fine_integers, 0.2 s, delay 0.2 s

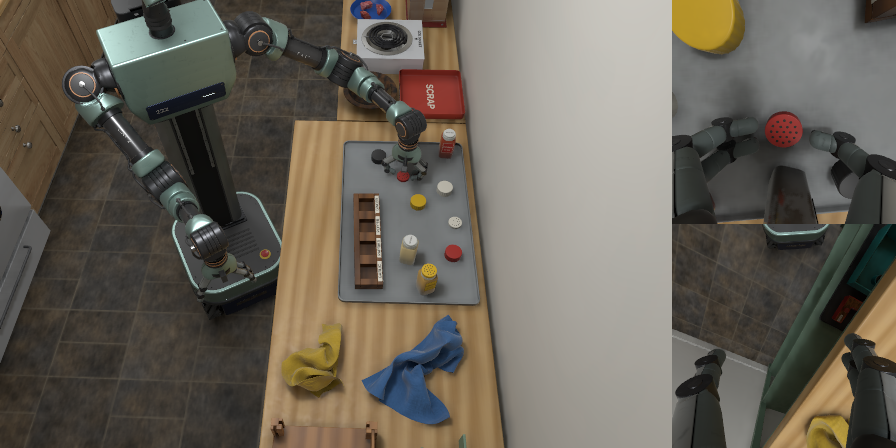R 612 -99 955, 0 0 -100, 0 100 0, 126, tips 0 -75 146, 12 74 147, -12 74 147. L 447 556 875, 0 0 -100, -63 -78 1, 49, tips 0 34 129, 12 -33 131, -12 -32 131. Base. Camera 1377 -131 2309, -50 24 -83, 45 90 -1
61219,-9880,95545,1,-31395,31,12610,0,-7489,14558,1151,7364,14674,-1151,7364,14674,44676,55596,87528,29567,-10479,-31,4889,0,3359,12945,1151,-3261,13094,-1152,-3218,13091,0,0,0

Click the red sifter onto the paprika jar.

61223,-9875,95532,2,-31383,22,12610,0,-7487,14559,1151,7360,14675,-1152,7360,14675,44663,55524,86772,29608,-10495,59,4902,0,3422,13012,1152,-3271,13097,-1151,-3210,13082,-4,1,2
